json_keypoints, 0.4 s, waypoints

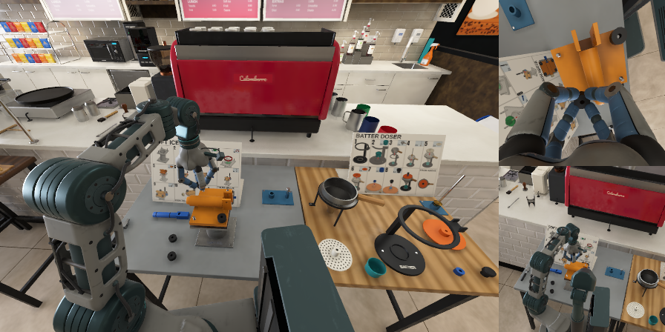R 35 -425 249, -2 1 -100, 95 31 -2, 21, tips 0 -19 156, 20 0 157, 0 21 157, -20 0 157. Base. Head -98 39. Camera -72 77 723, -10 -76 -64, -99 13 0
{"arm": {"points": [37.5, -426.4, 369.0, 15.2, -431.7, 249.5, 54.2, -419.0, 248.7], "thumb": [0.0, -19.3, 156.4], "index": [19.8, 0.0, 156.6], "middle": [0.0, 20.7, 156.7], "ring": [-20.2, 0.0, 156.7]}, "base": [0.0, 0.0, 0.000], "head": [-1.704, 0.689]}

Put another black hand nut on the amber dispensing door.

{"arm": {"points": [29.2, -470.0, 354.7, 22.0, -460.3, 234.6, 44.6, -447.7, 237.1], "thumb": [0.0, 6.5, 140.5], "index": [-18.0, 0.0, 128.7], "middle": [0.0, -18.1, 127.8], "ring": [17.5, 0.0, 128.9]}}
